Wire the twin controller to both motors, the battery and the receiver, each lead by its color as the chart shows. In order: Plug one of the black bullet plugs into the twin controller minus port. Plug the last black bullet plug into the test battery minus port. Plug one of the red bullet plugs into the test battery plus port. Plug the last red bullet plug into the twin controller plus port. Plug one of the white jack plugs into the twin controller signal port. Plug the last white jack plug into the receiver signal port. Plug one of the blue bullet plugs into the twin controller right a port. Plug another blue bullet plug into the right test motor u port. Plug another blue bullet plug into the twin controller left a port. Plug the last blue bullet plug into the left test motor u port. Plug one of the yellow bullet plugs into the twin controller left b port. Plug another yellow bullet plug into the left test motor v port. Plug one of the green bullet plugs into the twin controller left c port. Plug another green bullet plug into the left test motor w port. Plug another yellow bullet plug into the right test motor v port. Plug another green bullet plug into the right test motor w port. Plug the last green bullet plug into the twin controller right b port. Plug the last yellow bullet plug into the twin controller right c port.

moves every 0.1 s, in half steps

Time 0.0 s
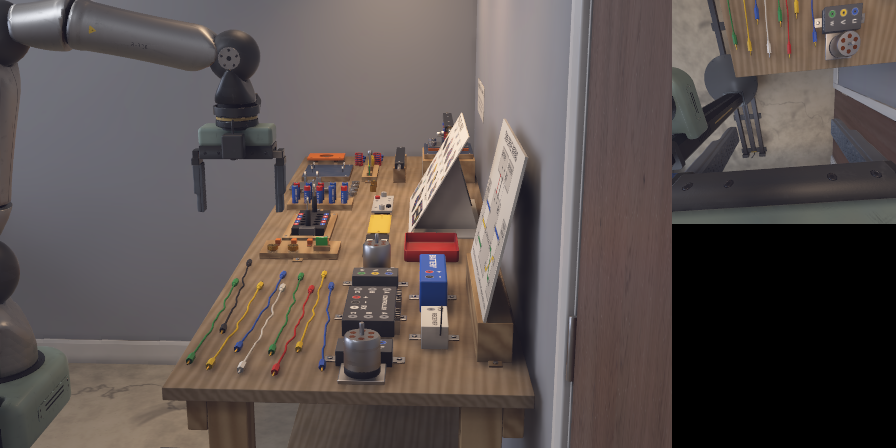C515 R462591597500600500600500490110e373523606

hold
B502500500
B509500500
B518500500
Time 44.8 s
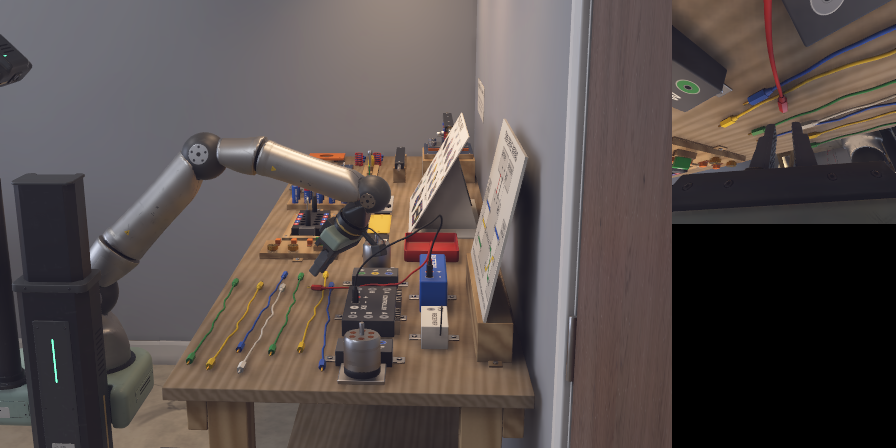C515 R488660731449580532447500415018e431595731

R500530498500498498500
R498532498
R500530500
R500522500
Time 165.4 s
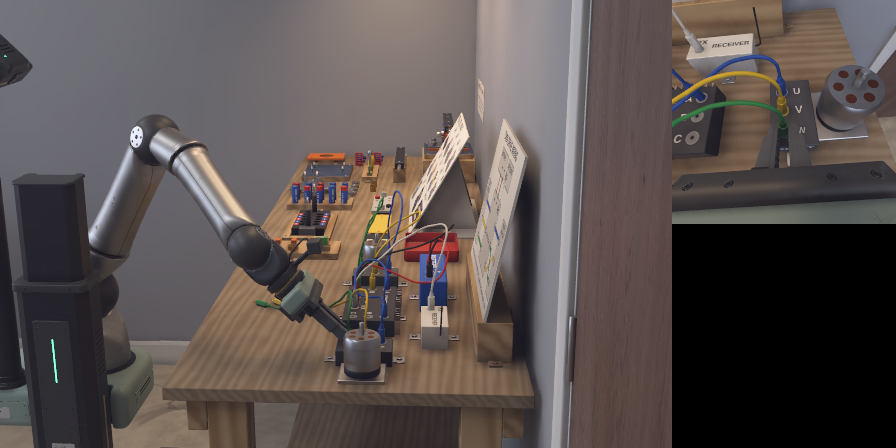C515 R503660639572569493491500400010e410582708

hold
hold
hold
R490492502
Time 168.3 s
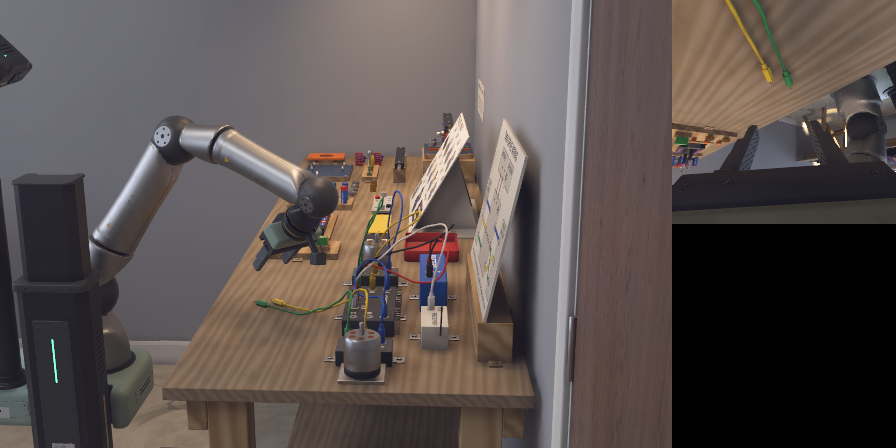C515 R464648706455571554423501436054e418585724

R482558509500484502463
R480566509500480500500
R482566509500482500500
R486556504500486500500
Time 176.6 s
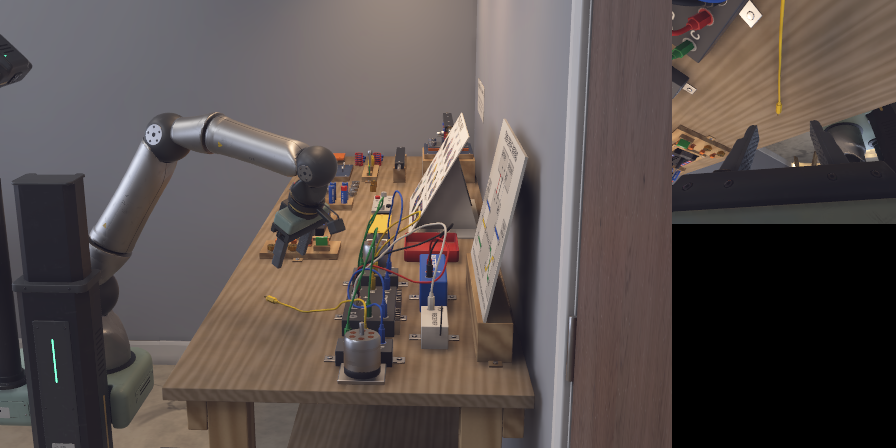C515 R475641697471586543432513428060e416583720

R498512552517522538500e534522493
R499520540513518532500e519514477
R499526524509512522500e513510480
R498522512504506512500
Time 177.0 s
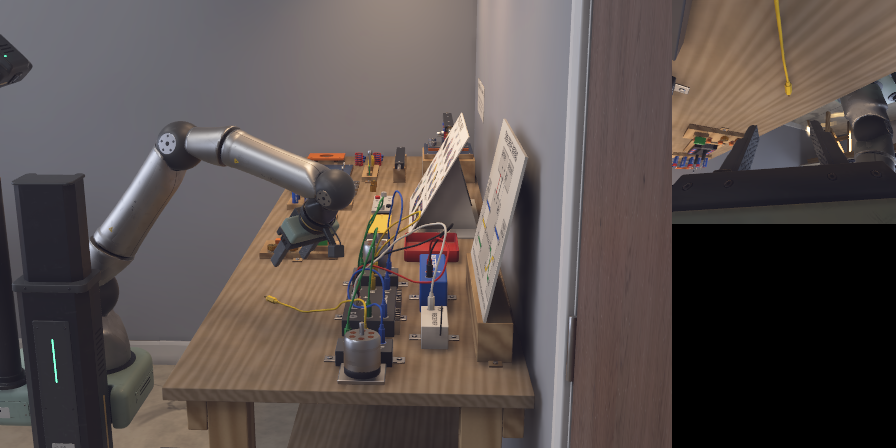C515 R474645705458572555421501438060e421587718

R500512504502502504500
hold
hold
hold
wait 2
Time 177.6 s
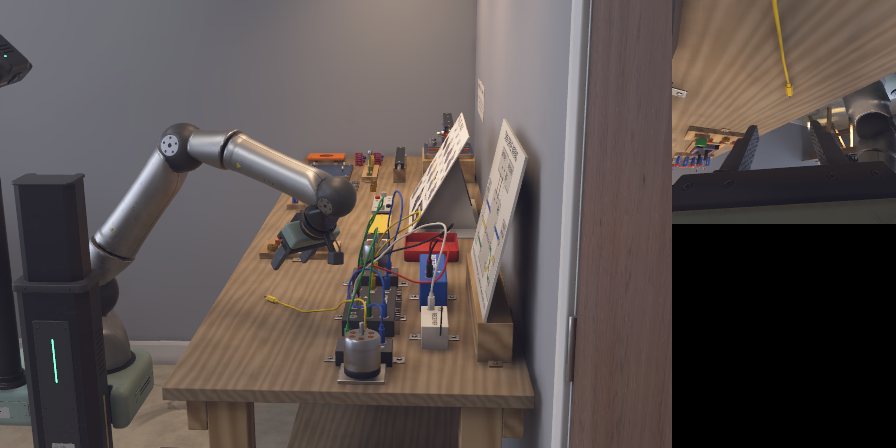C515 R474646706457571556421500439060e422587717

hold
hold
R492514506500500500460
R482528515500500500460
R475540521500498500472
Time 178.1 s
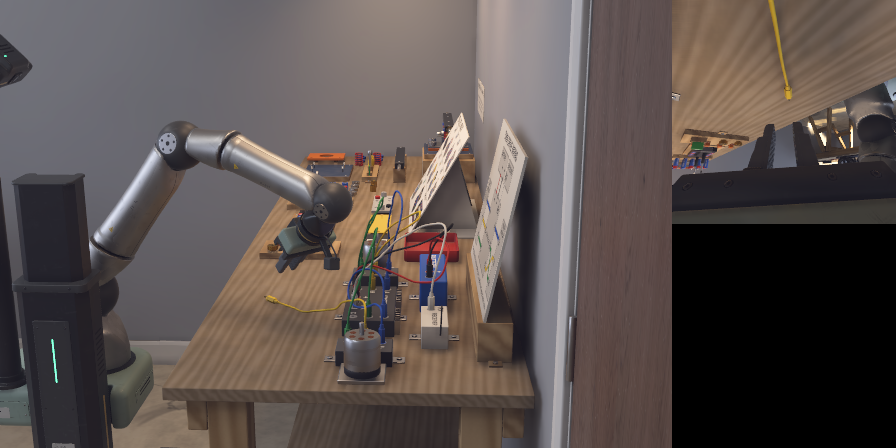C515 R471650708457571556421500439017e421587718

R473548523
R471550525500498500500
R471550525
R479546519500498500500
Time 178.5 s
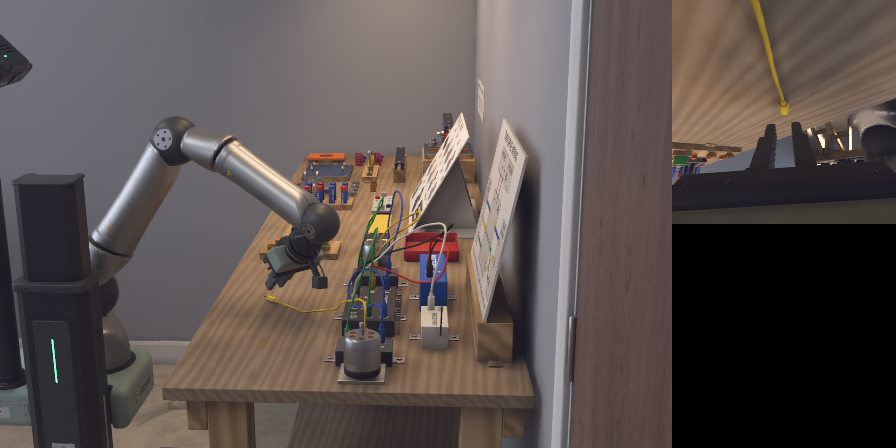C515 R465662713456571556422500438017e418585721

R488540510
R494532504
R498524502
R500514500
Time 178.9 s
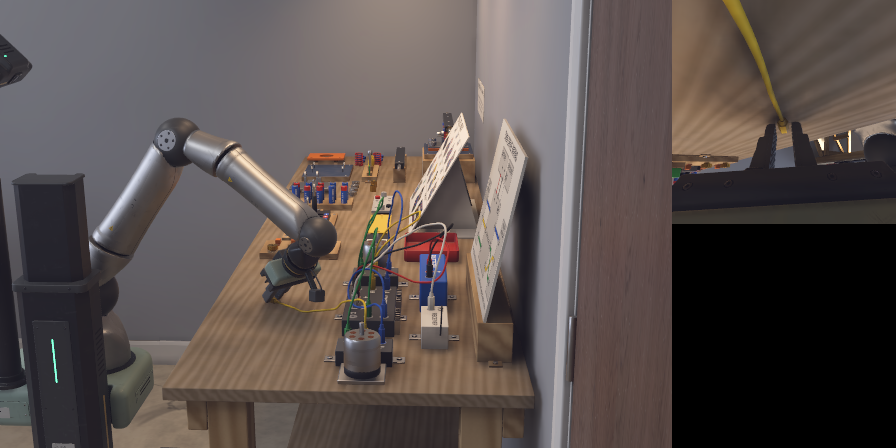C515 R464668714456571555422500438017e419585722

hold
hold
R500500500500500500483
hold
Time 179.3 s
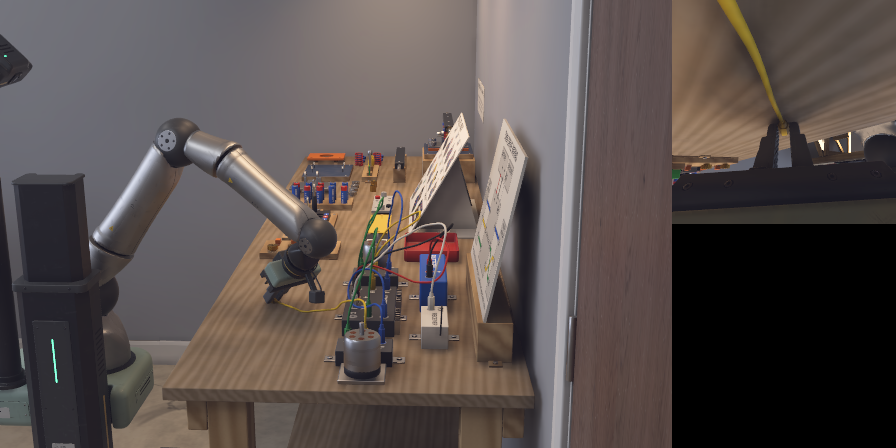C515 R464668714456571555422500438012e420586722

hold
hold
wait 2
R502478500496496492500
R502454500492492484500
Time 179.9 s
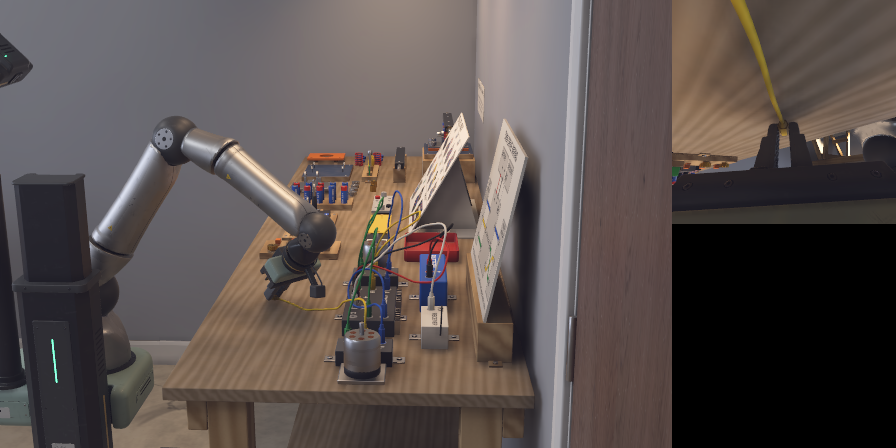C515 R464665714458574553423502436011e418585722

R504436496487486472500
R510428488485482464500
R515430470483478458500
R523440449481476455500
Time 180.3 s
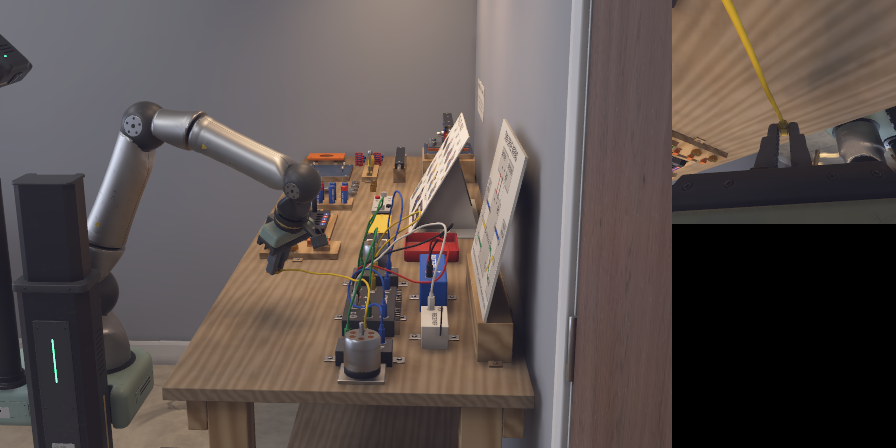C515 R467650709475589538436514424011e403577722

R528458435479476453500
R530476429479476453500
R532488429479476453500
R530492427479478453500
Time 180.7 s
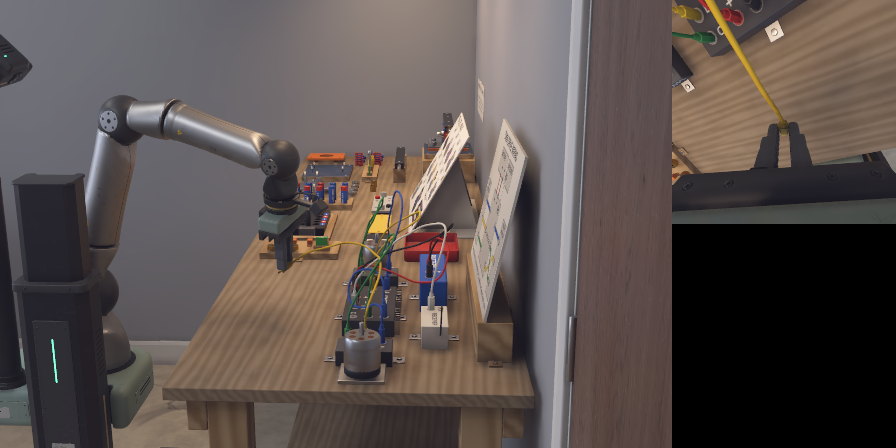C515 R474645694504598521458521412011e392573720

R528494427479478453500
R528494427479476453500
R528496427479476453500
R530500429479478453500
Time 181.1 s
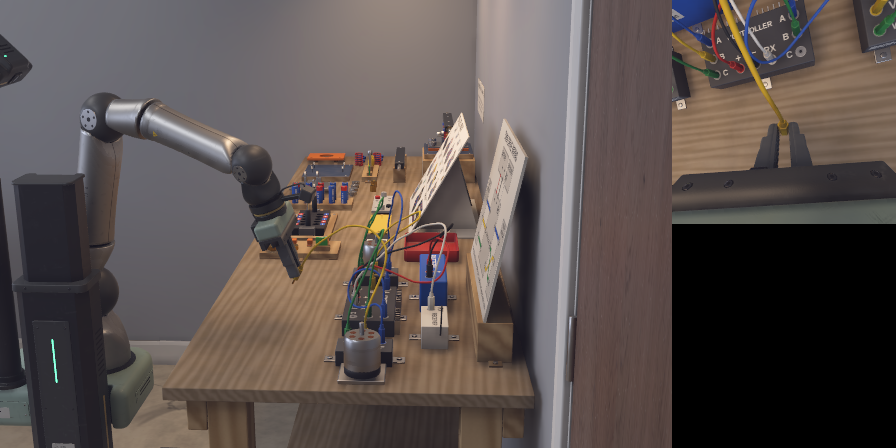C515 R480644678536593509482517403011e383572718

R538510437481476453500
R544522447481476453500
R545532463481480457500
R541536479483484462500
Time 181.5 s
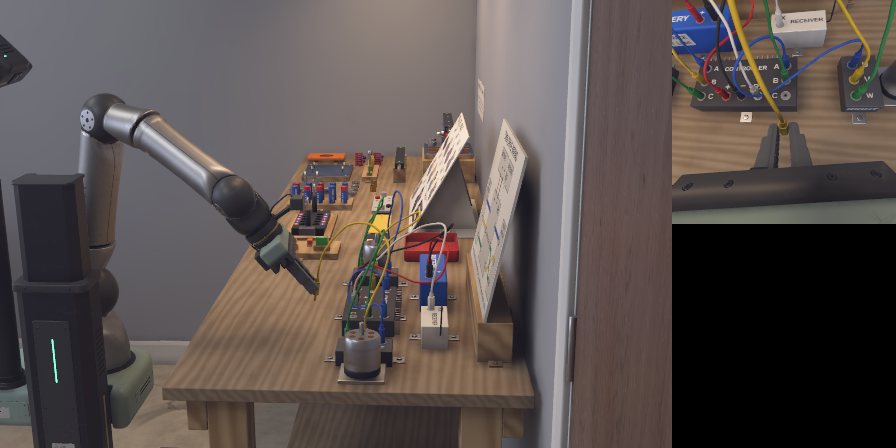C515 R489649668564577506503505400011e384572716

R536534491489490474500
R526530497494494486500
R514518502
hold
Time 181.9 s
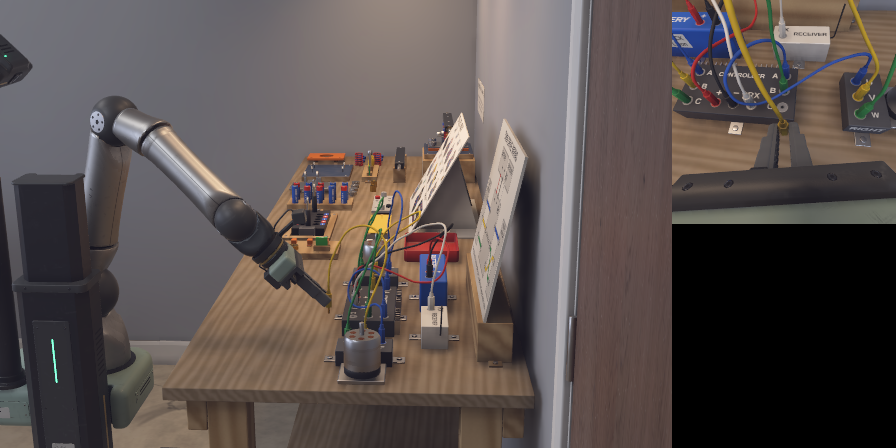C515 R494654667571571505508500400011e389573715

hold
hold
R520504501
R542508503
R548508505
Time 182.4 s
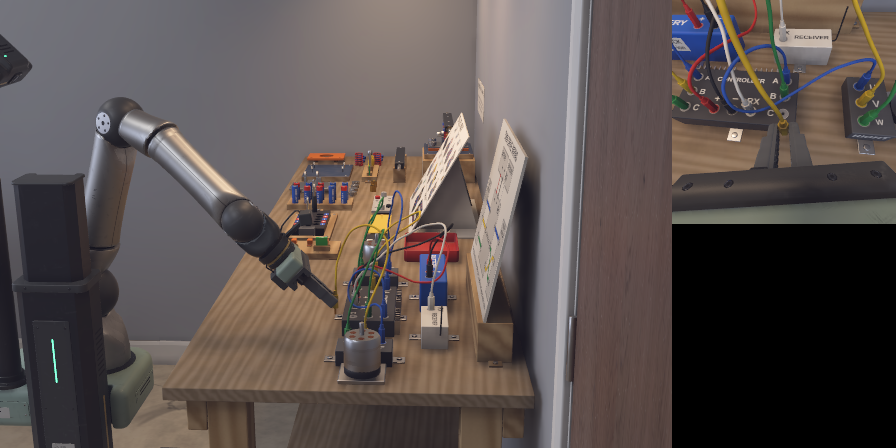C515 R499655667570571505508500400011e394574715

R542502503
R534500503500500498500
R522500501
R506496500
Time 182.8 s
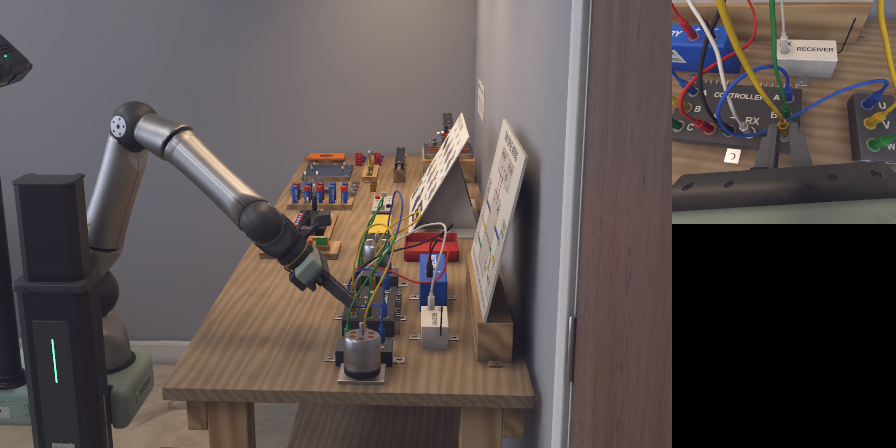C515 R506655668571570505508500400011e399576715

R496498500
R494498500
hold
hold
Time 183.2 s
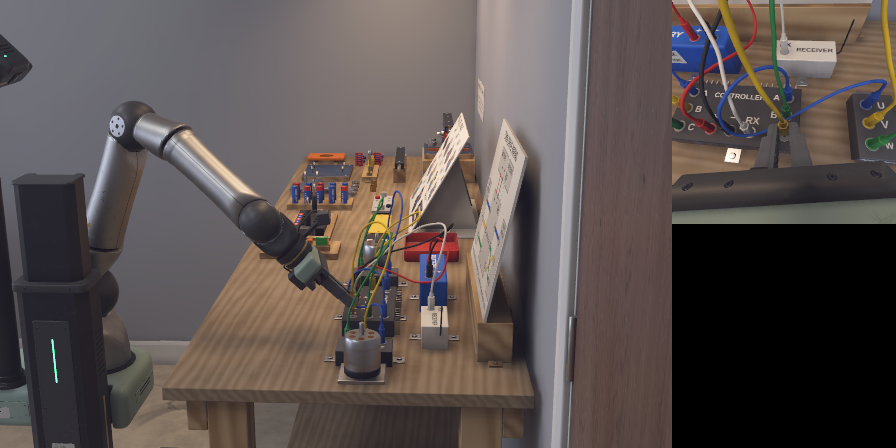C515 R506654668571570505508500400011e399576715

hold
R500502500
R500504502
R500508502
R498510500
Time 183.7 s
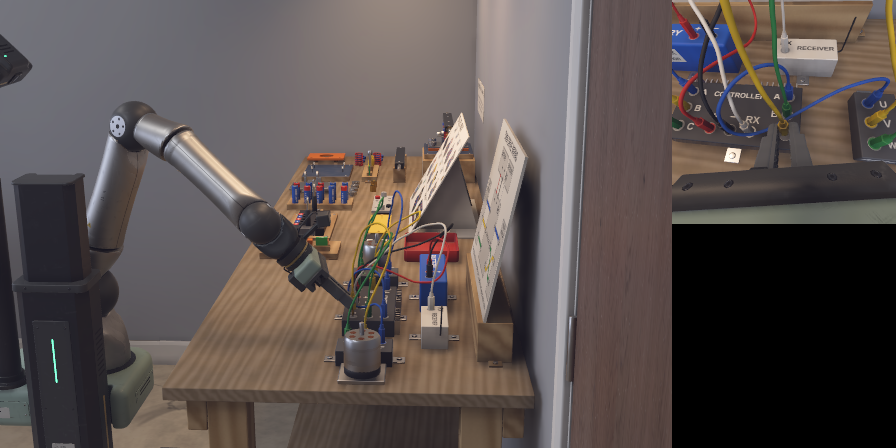C515 R506656668571570505508500400011e399576715

R498512500
R500514500
R500518500500500504500
R498522500
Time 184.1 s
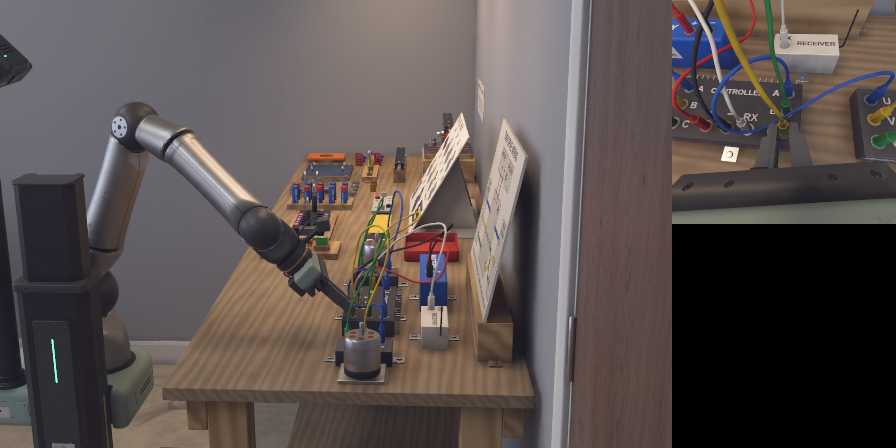C515 R506658668571570505508500400011e400576714

R498522500
R498526500500500504500
R498526500
R498516500
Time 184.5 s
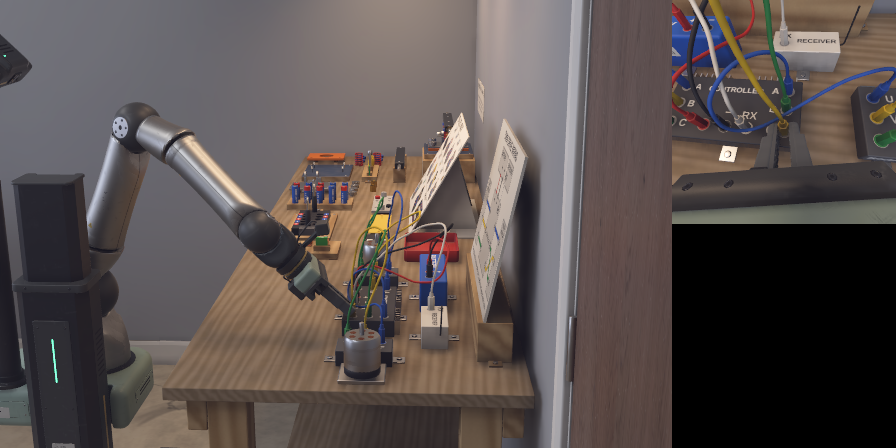C515 R506659668572569505508500400011e400576714

R498508500
R500498500500500504500
R500496500500500502500
hold
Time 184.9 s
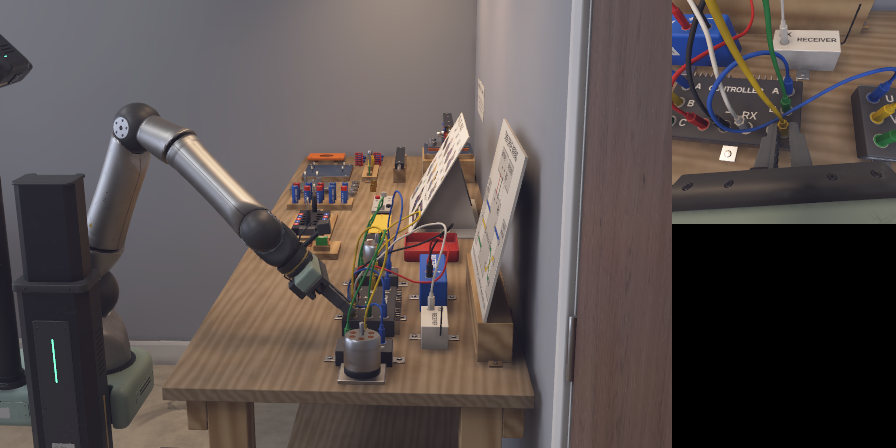C515 R506659668571571505508500400011e400576714

hold
R500496500500500500510
hold
hold
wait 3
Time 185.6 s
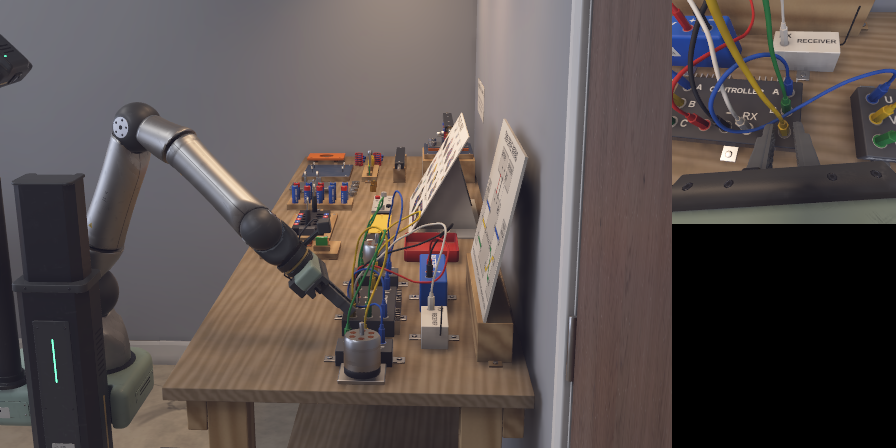C515 R506659668571571505508500400021e400576714

R484486498
R466468495
R450456489500496504500
R439454484498492510540
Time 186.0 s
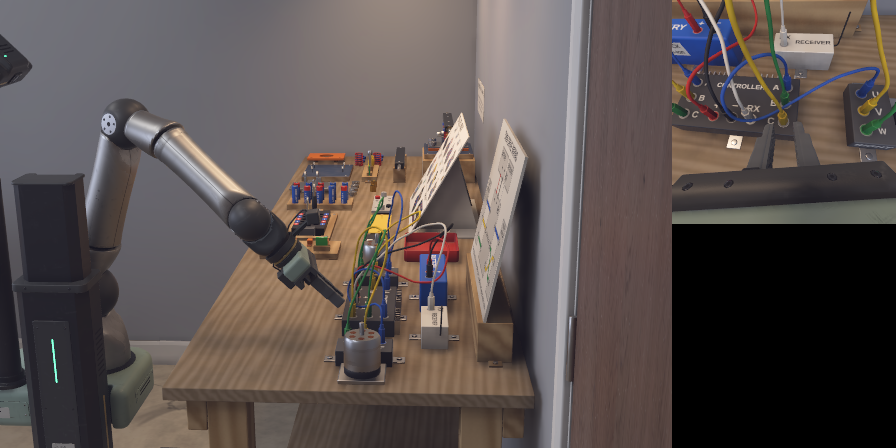C515 R499653667570571506509500400021e393574715

R429452474498490514540
R425454466498490516540
R427460458496488516522
R431464458496488516500
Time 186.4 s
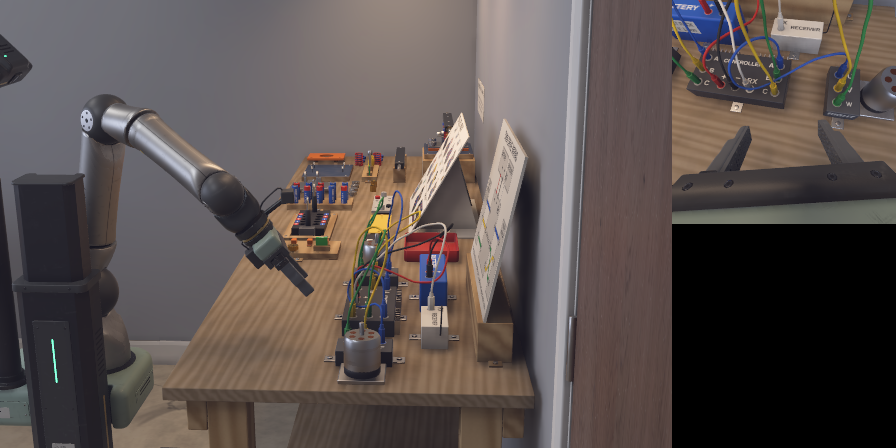C515 R483642660561579510517499401080e384572715

R439470464498490514500
R447474470498492512500
R459480475498494510500
R469486481500496508500
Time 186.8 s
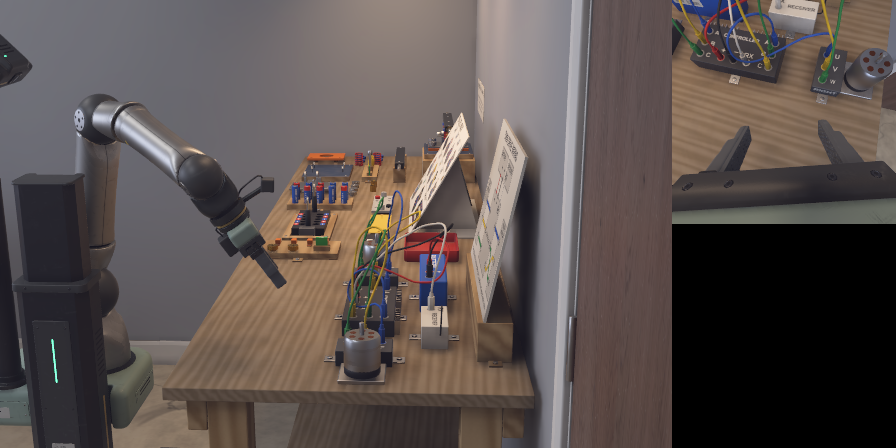C515 R471637653553584512523500403080e382572714

R484492488
hold
hold
R500500500
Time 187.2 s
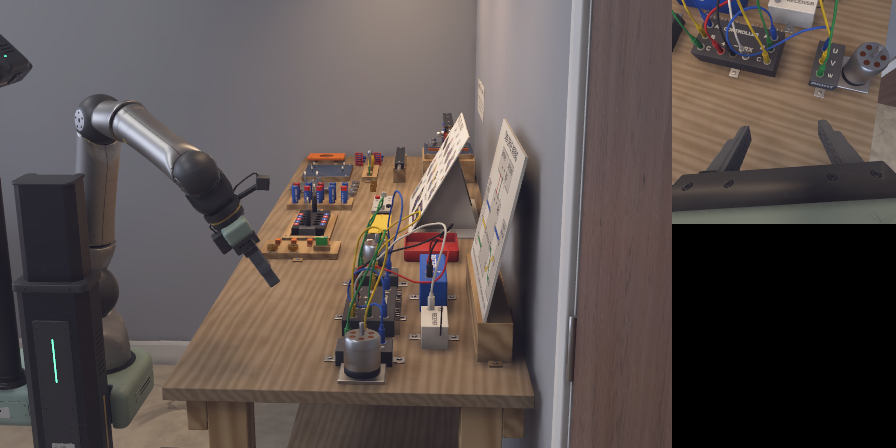C515 R469636651551585513524500403080e383572713

hold
hold
hold
hold
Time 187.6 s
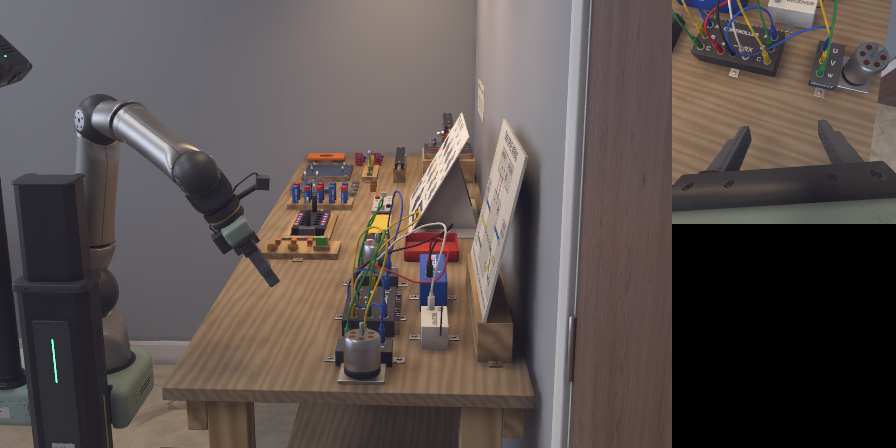C515 R469636651551585513524500403080e383572713

hold
hold
hold
hold
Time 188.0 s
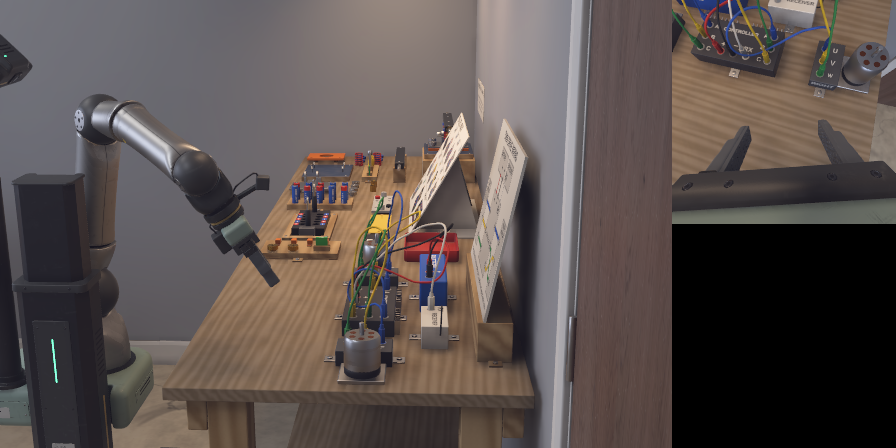C515 R469636651551585513524500403080e383572713

done
